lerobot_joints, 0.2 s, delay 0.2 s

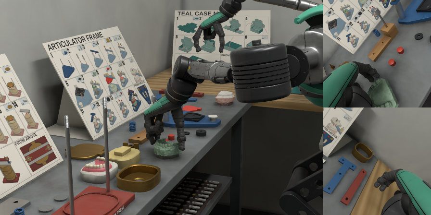R joints 130 88 -108 105 82 -66 19, 521 -430 174, 0 -2 -100, 100 -1 0, 68, tips 15 5 124, 24 88 126, 7 89 126, -10 40 65, -21 39 59. L joints 110 79 -111 134 63 -53 39, 435 204 38, -5 2 -100, -91 41 6, 80, tips 15 1 125, 24 -94 126, 6 -93 125, -10 -40 66, -21 -39 60. Torso joints 197. Base. Camera -33 1378 479, 37 -89 -27, -93 -38 -1
{"right_j1.pos": 130.3, "right_j2.pos": 87.7, "right_j3.pos": -107.7, "right_j4.pos": 105.3, "right_j5.pos": 81.7, "right_j6.pos": -66.5, "right_j7.pos": 19.4, "right_grip.pos": 71, "right_thumb_x.pos": 15.0, "right_thumb_y.pos": 5.4, "right_thumb_z.pos": 124.3, "right_index_x.pos": 23.7, "right_index_y.pos": 88.4, "right_index_z.pos": 125.5, "right_middle_x.pos": 6.5, "right_middle_y.pos": 88.7, "right_middle_z.pos": 125.5, "right_ring_x.pos": -9.7, "right_ring_y.pos": 39.7, "right_ring_z.pos": 65.4, "right_little_x.pos": -21.3, "right_little_y.pos": 38.6, "right_little_z.pos": 59.4, "left_j1.pos": 110.3, "left_j2.pos": 79.2, "left_j3.pos": -110.6, "left_j4.pos": 133.7, "left_j5.pos": 63.2, "left_j6.pos": -52.8, "left_j7.pos": 39.0, "left_grip.pos": 83, "left_thumb_x.pos": 14.8, "left_thumb_y.pos": 1.1, "left_thumb_z.pos": 124.6, "left_index_x.pos": 23.9, "left_index_y.pos": -94.0, "left_index_z.pos": 125.6, "left_middle_x.pos": 6.1, "left_middle_y.pos": -93.4, "left_middle_z.pos": 125.4, "left_ring_x.pos": -9.8, "left_ring_y.pos": -40.5, "left_ring_z.pos": 66.2, "left_little_x.pos": -21.4, "left_little_y.pos": -38.6, "left_little_z.pos": 59.8, "t1.pos": 197.1, "forward.pos": 0.0, "left.pos": 0.0, "turn_left.pos": 0.0}

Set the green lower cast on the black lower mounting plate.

{"right_j1.pos": 130.3, "right_j2.pos": 87.6, "right_j3.pos": -107.7, "right_j4.pos": 105.3, "right_j5.pos": 81.7, "right_j6.pos": -66.5, "right_j7.pos": 19.4, "right_grip.pos": 71, "right_thumb_x.pos": 15.0, "right_thumb_y.pos": 5.7, "right_thumb_z.pos": 124.3, "right_index_x.pos": 23.7, "right_index_y.pos": 88.6, "right_index_z.pos": 125.5, "right_middle_x.pos": 6.6, "right_middle_y.pos": 88.8, "right_middle_z.pos": 125.6, "right_ring_x.pos": -9.7, "right_ring_y.pos": 39.7, "right_ring_z.pos": 65.5, "right_little_x.pos": -21.1, "right_little_y.pos": 38.7, "right_little_z.pos": 59.5, "left_j1.pos": 108.6, "left_j2.pos": 78.8, "left_j3.pos": -111.3, "left_j4.pos": 133.2, "left_j5.pos": 60.7, "left_j6.pos": -51.2, "left_j7.pos": 40.0, "left_grip.pos": 70, "left_thumb_x.pos": 14.9, "left_thumb_y.pos": -4.8, "left_thumb_z.pos": 124.7, "left_index_x.pos": 23.7, "left_index_y.pos": -87.3, "left_index_z.pos": 125.6, "left_middle_x.pos": 6.0, "left_middle_y.pos": -85.0, "left_middle_z.pos": 125.4, "left_ring_x.pos": -9.8, "left_ring_y.pos": -40.5, "left_ring_z.pos": 66.2, "left_little_x.pos": -21.0, "left_little_y.pos": -39.1, "left_little_z.pos": 59.5, "t1.pos": 197.2, "forward.pos": 0.0, "left.pos": 0.0, "turn_left.pos": 0.0}
